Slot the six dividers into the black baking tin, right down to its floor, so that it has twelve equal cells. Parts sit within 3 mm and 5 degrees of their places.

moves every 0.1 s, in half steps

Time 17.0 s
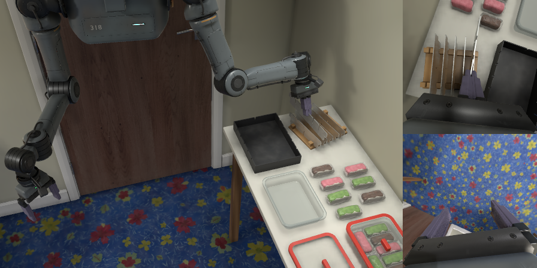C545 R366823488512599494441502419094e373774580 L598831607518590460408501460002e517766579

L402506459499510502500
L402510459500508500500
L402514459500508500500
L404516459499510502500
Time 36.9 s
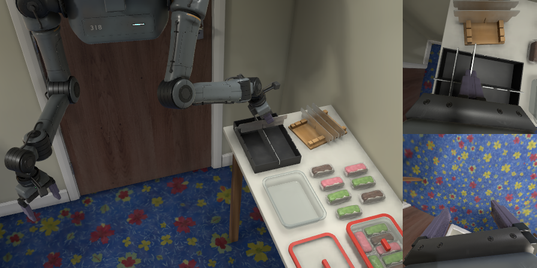C545 R366823488512599494441502419094e373774580 L561834602542590513528500404001e474748544

hold
hold
hold
L502506501
L504516501
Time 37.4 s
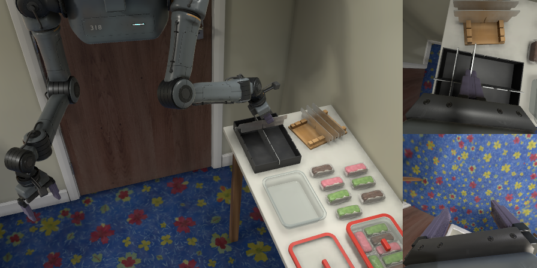C545 R366823488512599494441502419094e373774580 L561835603542590513528500404001e474749544

L502526501
L499532502
L499536502
L500536500
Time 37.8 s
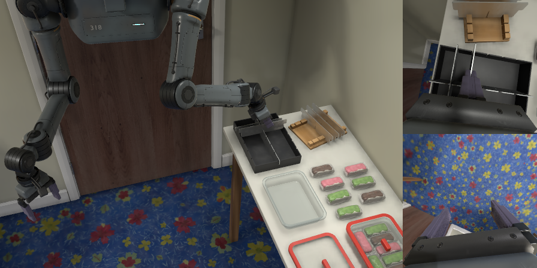C545 R366823488512599494441502419094e373774580 L562841603542590513528500404001e476751546

L500532500
L500526500
L500516500
L501510498
